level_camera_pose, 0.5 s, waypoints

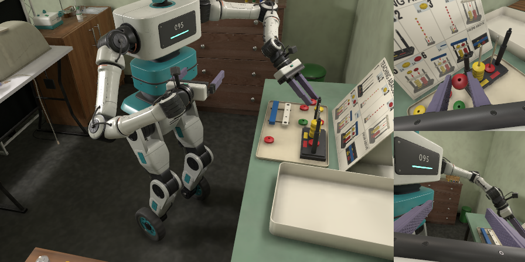R -10 535 1094, 35 7 93, 94 -3 -35, 128. L 408 704 1155, 55 63 -54, -70 0 -72, 37. Base. Camera 1645, -3 58 81, 100 6 0
R497634524535507593594497465128 L602676539555563446430500428037 B500500500

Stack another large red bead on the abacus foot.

L589661512570563466456500410029
